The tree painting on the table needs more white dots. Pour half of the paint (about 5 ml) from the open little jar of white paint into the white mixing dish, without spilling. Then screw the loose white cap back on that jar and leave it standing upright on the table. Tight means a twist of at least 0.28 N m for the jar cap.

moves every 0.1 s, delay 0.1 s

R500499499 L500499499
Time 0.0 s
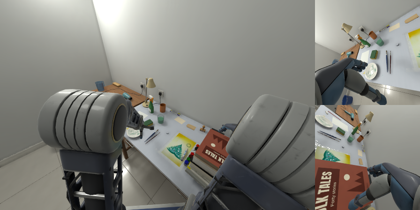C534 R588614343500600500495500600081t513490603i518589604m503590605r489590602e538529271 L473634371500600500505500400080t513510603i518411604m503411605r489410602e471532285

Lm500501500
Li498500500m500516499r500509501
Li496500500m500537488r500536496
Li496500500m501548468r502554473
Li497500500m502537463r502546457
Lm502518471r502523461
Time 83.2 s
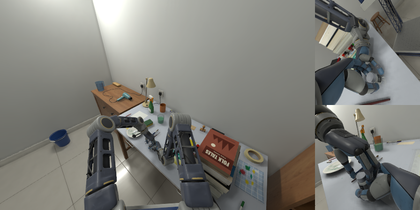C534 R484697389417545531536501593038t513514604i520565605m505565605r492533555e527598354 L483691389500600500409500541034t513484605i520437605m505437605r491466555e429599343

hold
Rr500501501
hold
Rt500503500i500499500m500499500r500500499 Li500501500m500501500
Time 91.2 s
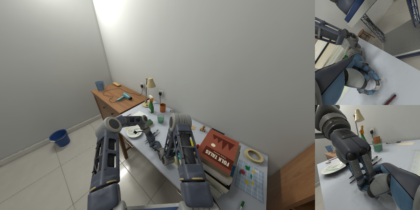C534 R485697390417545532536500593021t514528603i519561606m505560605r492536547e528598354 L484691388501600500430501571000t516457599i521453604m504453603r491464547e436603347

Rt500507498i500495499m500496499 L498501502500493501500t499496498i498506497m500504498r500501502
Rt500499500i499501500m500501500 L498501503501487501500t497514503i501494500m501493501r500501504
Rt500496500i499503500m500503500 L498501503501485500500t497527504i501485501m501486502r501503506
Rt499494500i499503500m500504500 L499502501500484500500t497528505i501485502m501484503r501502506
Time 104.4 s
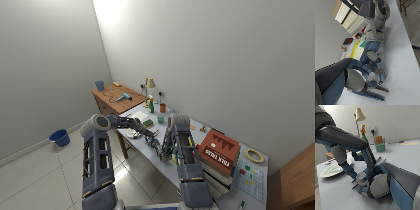C534 R482696395417545532536500593021t513521605i520554605m505554605r492536547e526598354 L481690395499600500400499498017t512476604i520445605m506447605r492466551e426594340

L500502499t504477492i498513496m499510496r500500498
L501503499t504474490i498515495m499511495
Rt502526490i498486495m499489495 Lt504471488i498516494m499513494r500499498
Rt502523492i498488495m500490496 Lt505470487i498516494
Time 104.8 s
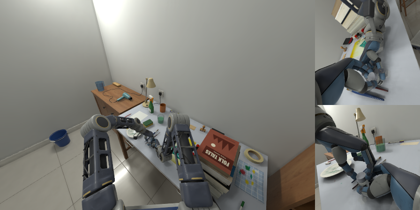C534 R482697395417545532536500593021t513521605i520554605m505554605r492536547e526599354 L481690396499600500400499498017t512476604i520445605m505448605r492466548e426594340

Rt502526491i498486495m500489496
Rt502529489i498484494m500487495 L500502498r499499499
Rt503531488m499486494
Rt503530488m499487494
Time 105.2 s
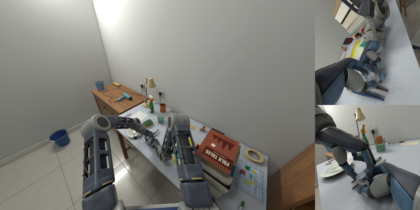C534 R482697395417545532536500593021t513521605i519554605m506554605r492536547e526599354 L481690396499600500400499498017t512476604i520446605m505448604r492465547e426594340

Rt502522493i499488496m499490496
hold
L501503498
hold
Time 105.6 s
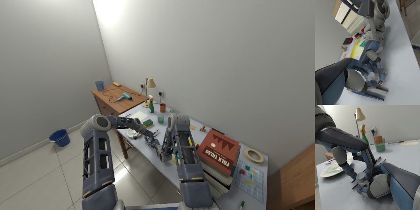C534 R482697395417545532536500593021t513521605i520554605m505554605r492536547e526599354 L481690396499600500400499498017t512476604i520446605m505448604r491464546e426594340

hold
L501503498500503500500
L501503498500516500500
L501503498499529500500
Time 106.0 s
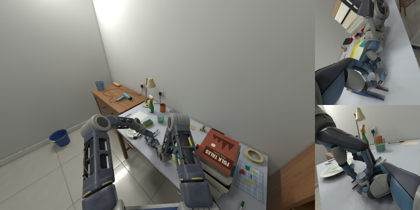C534 R482697395417545532536500593021t513521605i520554605m505554605r492536547e526599354 L481690396499600501400499500016t512476604i520446605m505449604r491464546e426595341

L501503498499534500500
Rt502526491i498487495 L501503498500531500500i497517494m500510496
R500499500500499500500t502529489i498486495m500489496 L501503497500519500500
Rt502532487i498485494m499488495 Lt497470487m500507497
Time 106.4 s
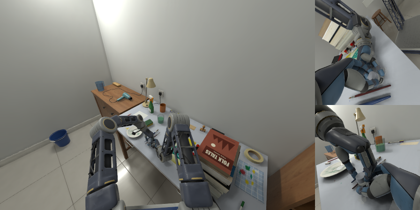C534 R482697395417545532536500593021t514520605i520553605m505554604r492536547e526598354 L481690396500600501411500546016t519476604i519445605m504451604r491464546e432603346

hold
R500499500 L499503498t494470487
Rm500488496
Ri497486495m500489496
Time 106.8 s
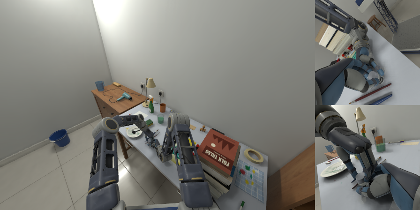C534 R482697395417545532536500593021t513520605i521553604m504553604r492536547e526598354 L481690396500600501412500548015t520476604i519444605m504451604r491464546e433603346

Rt501525491i497489496m501492498 L500503497500508500500t494470487i499518493
Rt501528490i497487496m500491497 L500503497500521501500
Rt502531488i498486495m500489496 L500503497499523501500t492470487
Rt502533487i499485495 L501503498499512500500
